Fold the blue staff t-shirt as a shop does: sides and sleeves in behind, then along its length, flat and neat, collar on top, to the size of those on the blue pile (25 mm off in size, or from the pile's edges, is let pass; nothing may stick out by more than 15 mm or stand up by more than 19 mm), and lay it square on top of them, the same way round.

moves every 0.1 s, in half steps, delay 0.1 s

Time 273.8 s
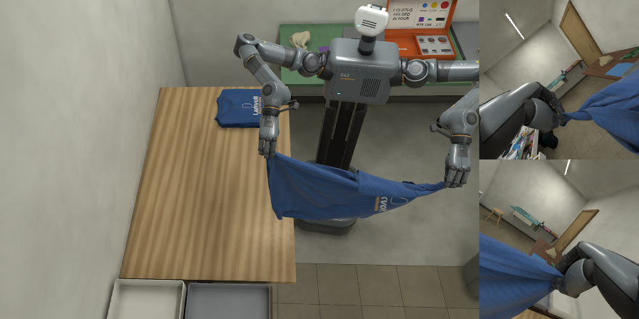C556 R513803456494593463484462409002t516538624i524556625m506557626r487549621e491782583 L668811429493593463516537591000t519453622i525437623m506446627r487446621e734783537

L498500499500502500500
R498498503 B504500501
B512500500
L498500499 B524500500
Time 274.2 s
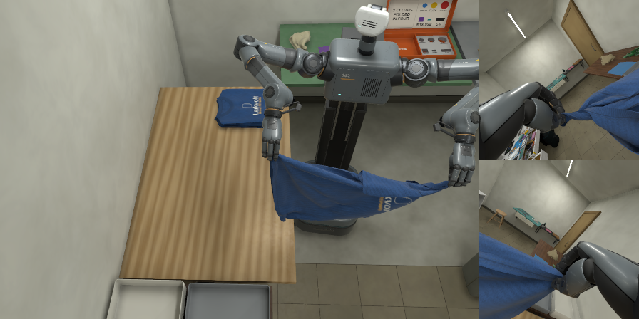C556 R515803454494593463485462409002t516538624i524556625m506557626r487549621e491782580 L671811429494593463515538591000t519453622i525437623m506446627r487446621e735783539

B535500500
B544500500
B552500501
R498504492 B558500501
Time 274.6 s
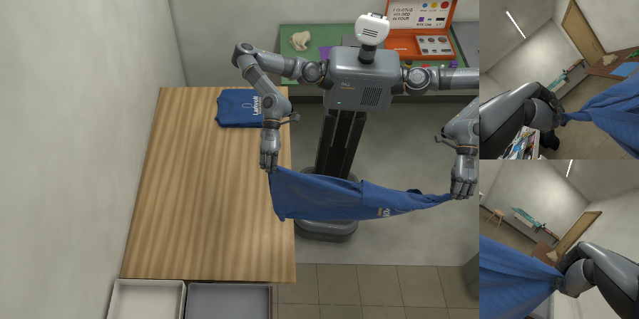C556 R513803438494593463486462409002t516538624i524556625m506557626r487549621e489782566 L668811413494593463515538591000t519453622i525437623m506446627r487446621e733783526

B562500501
B564500501
B564500501
B561500501
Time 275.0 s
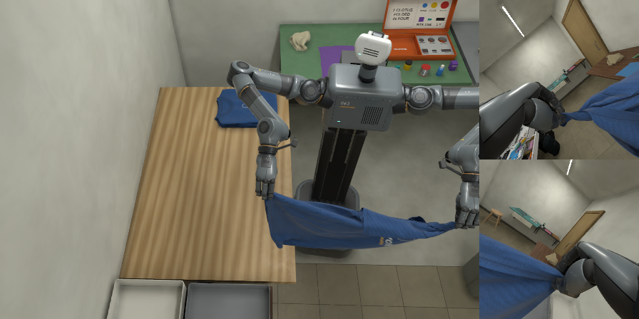C556 R509803411494593463486462408002t516538624i524556625m506557626r487549621e485782540 L664811386494593463515537592000t519453622i525437623m506446627r487446621e729783500

B557500501
B551500501
B543500501
B534500501
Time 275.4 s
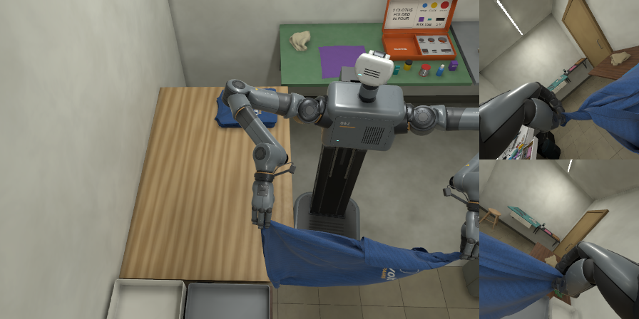C556 R505804386495593463486463408002t516538624i524556625m506557626r487549621e482782515 L661812362494593464514537592000t519453622i525437623m506446627r487446621e726783476

B523500501
B512500500
B503500498
B499500492
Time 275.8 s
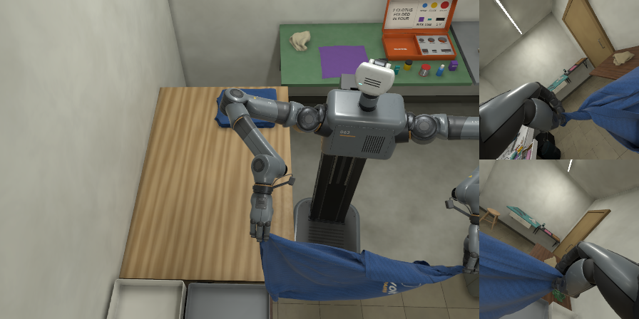C556 R504804377495593463486463408002t516538624i524556625m506557626r487549621e480782504 L660812353494593464514537592000t519453622i525437623m506446627r487446621e724783465

B499500485
B500500476
R495502497 L496502495 B500500469
B500500462
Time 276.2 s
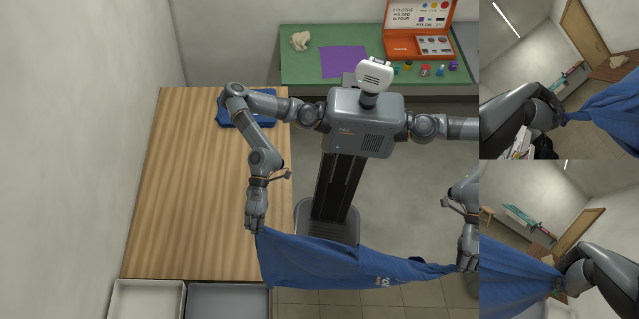C556 R498803384493593463482462409002t516538624i524556625m506557626r487549621e480782509 L653811352492593463519538591000t519453622i525437623m506446627r487446621e722783461

L497500498 B500500457
B500500451
L500496504 B500500446
R500498504500502500500 B500500440
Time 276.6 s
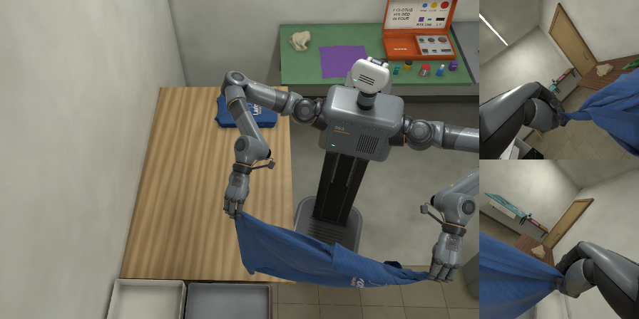C556 R481803399488593464470462412002t516538624i524556625m506557626r487549621e480782525 L630811347487593465531537588000t519453622i525437623m506446627r487446621e715783446

B500500435
B500500430
L497500501 B500500426
R500498504 B500500422
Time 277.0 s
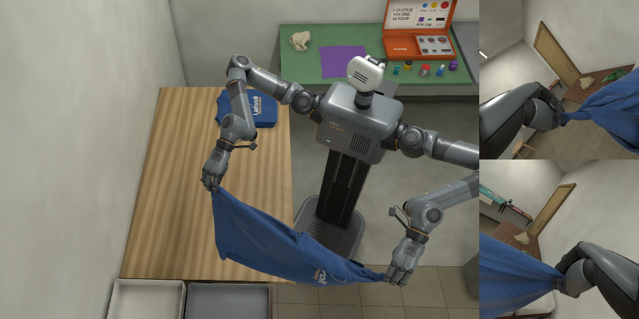C556 R461803426481593468452463421002t515538624i524556625m506557626r487549621e484782549 L596811345481593468548537580000t519453622i525437623m506446627r487446621e700783427

B500500420
B500500418
L501498503 B500500416
B500500414
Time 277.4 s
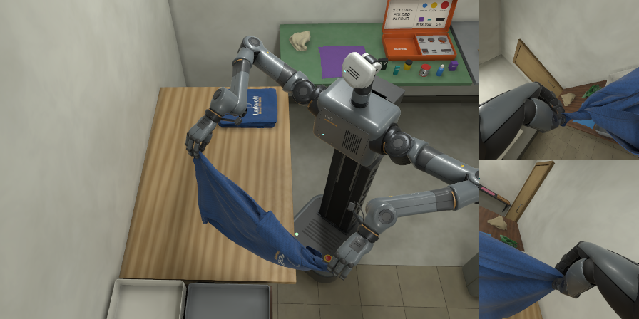C556 R444803464474593473435462434002t515538624i524556625m506557626r487549621e496782577 L556811353474593474565537566000t519453622i525437623m506446627r487446621e676783407

R499500502 B500500414
B500500415
B500500416
B500500418
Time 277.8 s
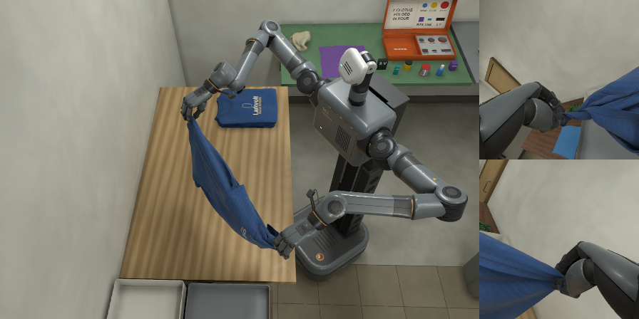C556 R436803507468593481420463453002t514538623i524556625m506557626r487549621e516782603 L516811372468593481580537547000t519453622i525437623m506446627r487446621e647783393

B500500420
R503498499 B500500423
B500500427
B500500431
